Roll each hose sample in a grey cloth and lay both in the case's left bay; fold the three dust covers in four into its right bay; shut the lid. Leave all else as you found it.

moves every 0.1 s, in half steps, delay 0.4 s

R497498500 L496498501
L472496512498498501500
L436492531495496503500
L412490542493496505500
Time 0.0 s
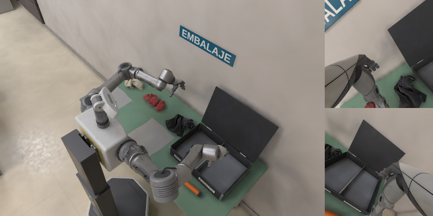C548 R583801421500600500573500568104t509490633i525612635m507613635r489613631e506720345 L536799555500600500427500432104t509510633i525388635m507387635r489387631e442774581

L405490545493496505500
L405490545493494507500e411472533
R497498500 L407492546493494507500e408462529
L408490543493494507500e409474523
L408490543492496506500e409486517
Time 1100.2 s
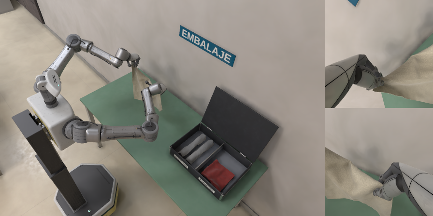C548 R499824580475594524571500571000t517542635i526553635m509553636r489551632e488783460 L454801629490597523424508435000t518453635i525444636m507448636r489449632e349741616

R506456488479502478500t504532486 L491524504480498489500t503471486
R503470490485502486500t504531486 L492516503485498493500t503471486
Rt504531486 Lt503471486
R498496497499500498500t504531486 Lt503471486
Rt504532486 Lt503471486
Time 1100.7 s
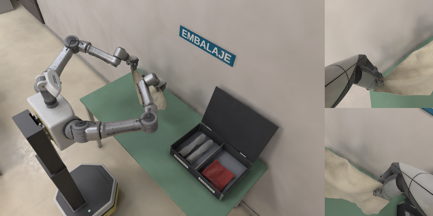C548 R502812576496600505572500569000t517542635i526553635m509553636r489551632e487770466 L452809630498600504427501432000t518453635i525444636m507448636r489449632e343747621

Rt504532486 Lt503471486
Rt504531486 Lt503471486
R497500500t504531486 Lt503471486
R498502501t504531486 Lt503471486
Rt504532486 Lt503471486
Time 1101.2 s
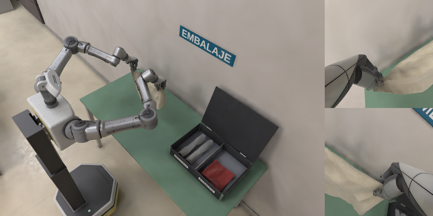C548 R503810574500600500573500568000t517542635i526553635m509553636r489551632e486769467 L452810630500600499427500432000t518453635i525444636m507448636r489449632e342748621

Rt504532486 Lt503471486
Rt504531486 Lt503471486
Rt504531486 Lt503471486
Rt504531486 Lt503471486
Rt504532486 Lt503471486
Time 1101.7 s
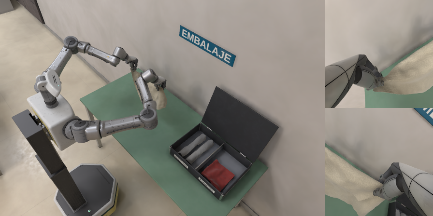C548 R503810575500600500573500568000t517542635i526553635m509553636r489551632e486769467 L451810630500600499427500432000t518453635i525444636m507448636r489449632e342748621

Rt504532486 Lt503471486
Rt504531486 Lt503471486
Rt504531486 Lt503471486
Rt504531486 Lt503471486
Rt504532486 Lt503471486
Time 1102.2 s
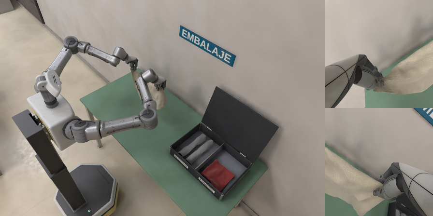C548 R503810575500600500573500568000t517542635i526553635m509553636r489551632e486769467 L451810630500600499427500432000t518453635i525444636m507448636r489449632e342748621

Rt504532486 Lt503471486
Rt504531486 Lt503471486
Rt504531486 Lt503471486
Rt504531486 Lt503471486
Rt504532486 Lt503471486
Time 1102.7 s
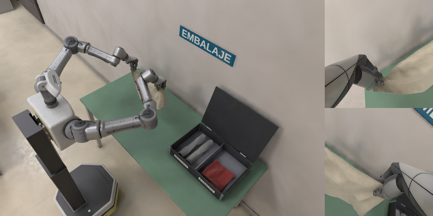C548 R503810575500600500573500568000t517542635i526553635m509553636r489551632e486769467 L451810630500600499427500432000t518453635i525444636m507448636r489449632e342748621

Rt504532486 Lt503471486
Rt504531486 Lt503471486
Rt504531486 Lt503471486
Rt504531486 Lt503471486
Rt504532486 Lt503471486
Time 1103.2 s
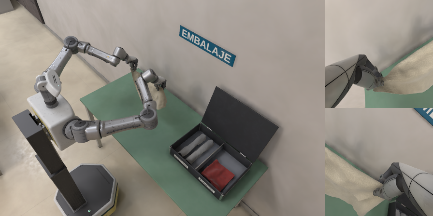C548 R503810575500600500573500568000t517542635i526553635m509553636r489551632e486769467 L451810630500600499427500432000t518453635i525444636m507448636r489449632e342748621

Rt504532486 Lt503471486
Rt504531486 Lt503471486
Rt504531486 Lt503471486
R497500500t504531486 L497502500t503471486
R501510502t504532486 L501512502t503471486
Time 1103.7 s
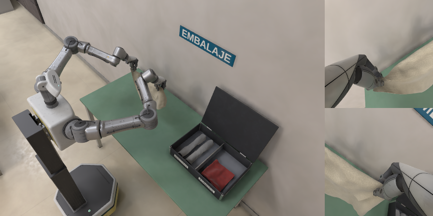C548 R503810575500600500573500568000t517542635i526553635m509553636r489551632e486769467 L451810630500600499427500432000t518453635i525444636m507448636r489449632e342748621

R505522504t504532486 L503524505t503471486
R506526505t504531486 L505528507503502500500t503471486
R504526502t504531486 L502528503t503471486
R493528493502502499500t504531486 L493528493500500497500t503471486e505516504
R481528484503500498500t504532486 L483526483502500496500t503471486e495514506
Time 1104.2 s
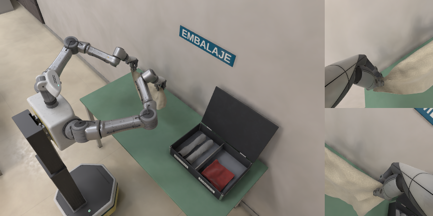C548 R503812575500600500573500568000t517542635i526553635m509553636r489551632e486771468 L452812631500600499427500432000t518453635i525444636m507448636r489449632e343750621

R476526480505500497500t504532486 L475526478504500495500t503471486e489516508
R477528477504500495500t504531486 L475528478t503471486
R478528479502500496500t504531486 L479528481502500496500t503471486
R477530482502500499500t504531486 L479530481503500498500t503471486
R474532477503500498500t504532486 L473534475503500498500t503471486
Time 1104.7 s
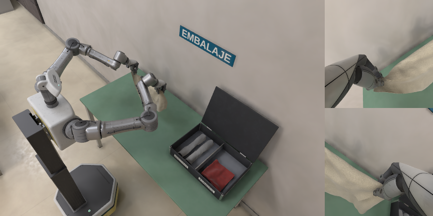C548 R502820574501600501573498568000t517542635i526553635m509553636r489551632e487776465 L451820630502600502426502432000t518453635i525444636m507448636r489449632e341754623

R469534470t504532486 L468536471502500496500t503471486
R464536467502500499500t504532486e501522477 L464536469t503471486
R464536469502500496500t504531486e501518480 L464536469500500497500t503471486
R466536470502500496500t504531486 L465538468503500498500t503471486
R466536470502500499500t504532486 L466538470503500498500t503471486
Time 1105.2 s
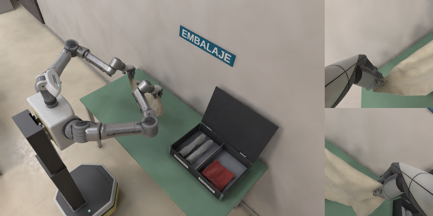C548 R496829568505600505573494568000t517542635i526553635m509553636r489551632e488782458 L444829624505600505427507432000t518453635i525444636m507448636r489449632e337760625

R466536470502500499500t504532486 L468536469t503471486
R467538467503500498500t504532486 L465536468500500497500t503471486e491524504
R465536468t504532486 L465536468502500496500t503471486
R466536470500500497500t504532486 L465536471503500498500t503471486
R466536470502500496500t504532486 L466536470503500498500t503471486
